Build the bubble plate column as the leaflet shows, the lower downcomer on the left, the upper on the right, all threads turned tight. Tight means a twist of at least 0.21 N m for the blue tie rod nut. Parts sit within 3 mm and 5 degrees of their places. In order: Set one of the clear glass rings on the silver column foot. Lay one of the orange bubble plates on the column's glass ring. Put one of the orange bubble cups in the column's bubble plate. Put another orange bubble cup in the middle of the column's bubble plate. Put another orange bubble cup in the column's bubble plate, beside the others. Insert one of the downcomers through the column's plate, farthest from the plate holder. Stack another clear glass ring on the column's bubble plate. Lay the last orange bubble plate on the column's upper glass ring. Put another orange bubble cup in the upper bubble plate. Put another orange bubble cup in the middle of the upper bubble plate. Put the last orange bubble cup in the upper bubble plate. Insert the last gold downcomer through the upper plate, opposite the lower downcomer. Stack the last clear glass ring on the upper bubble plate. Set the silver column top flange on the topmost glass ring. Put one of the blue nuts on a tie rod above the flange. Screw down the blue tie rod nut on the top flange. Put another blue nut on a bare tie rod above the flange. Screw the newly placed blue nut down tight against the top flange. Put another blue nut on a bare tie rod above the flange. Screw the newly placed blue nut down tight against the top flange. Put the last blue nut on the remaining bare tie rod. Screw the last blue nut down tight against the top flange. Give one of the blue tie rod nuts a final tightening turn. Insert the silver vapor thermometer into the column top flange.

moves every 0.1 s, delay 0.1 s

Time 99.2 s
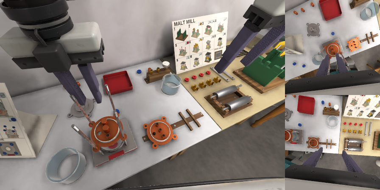C551 R564553324496599513595500532083e623504269 L465558304500600501599499514029e397488273 E496551

L479504541e499511509
L474519544501499501500
L469529543502497501500
L466533541503496501500
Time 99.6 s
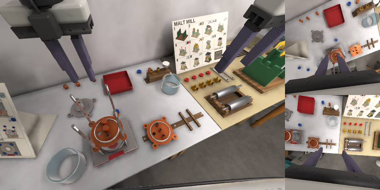C551 R564553324496599513595500532083e623504269 L456561322500600500599500515040e395494277 E496551

L464535540504496501500
L464535540504495501500e493517506
L464534541505495501500e496516507
L464534541505495501500e497518508
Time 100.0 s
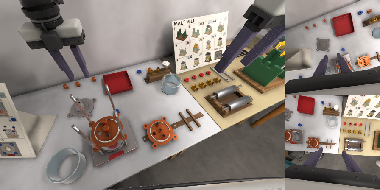C551 R564553324496599513595500532083e623504269 L440576340499600504598500522040e392503280 E496551

L464535541505494501500
L464535541505494502500
L464534540505494502500
L464534540504495502500
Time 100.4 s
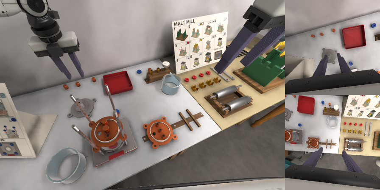C551 R564554324496599513595500532083e623504269 L424591357497600509595500530040e393513286 E496551

L464534541504495502500
L465535540504495501500e518527518
L471535533504496501500
L479535525504497502500
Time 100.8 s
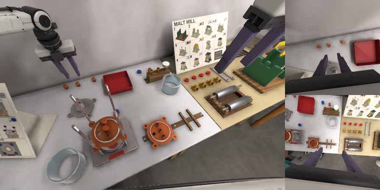C551 R564553324496599513595500532083e623504269 L409606374495599513593500537040e401525294 E496551

L488531515
L495524507502499501500
L499513503
L500505501
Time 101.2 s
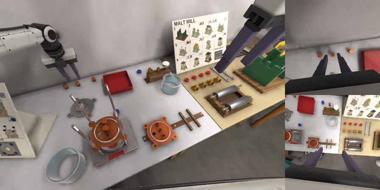C551 R564553324496599513595500532083e623504269 L404618379493599515592500539040e405533296 E496551

hold
hold
L500509500
L500519500
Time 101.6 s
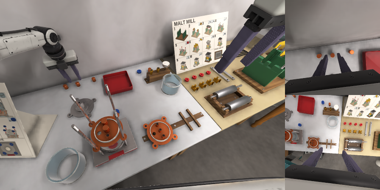C551 R564553324496599513595500532083e623504269 L404619380493598516592500539040e405534297 E496551

L500522500
L499518500
L500510500
hold
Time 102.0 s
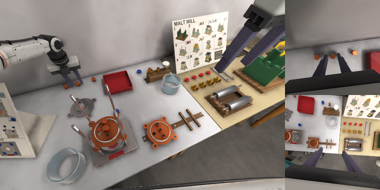C551 R564553324496599513595500532083e623504269 L404627379493599516592500539040e406539297 E496551

hold
L500500500500500500475
hold
hold
